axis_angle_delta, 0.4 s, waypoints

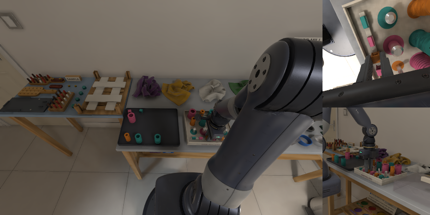R 340 -91 849, 0 0 -100, 100 -2 0, 18. Base. Head 0 50. Camera 17 153 1472, 64 0 -77, 0 -100 0

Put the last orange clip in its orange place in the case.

position: 0.0 0.0 0.1; rotation: -0.05 1.00 -0.03 0.5; gripper: 3.3
base: 0.0 0.0 0.0
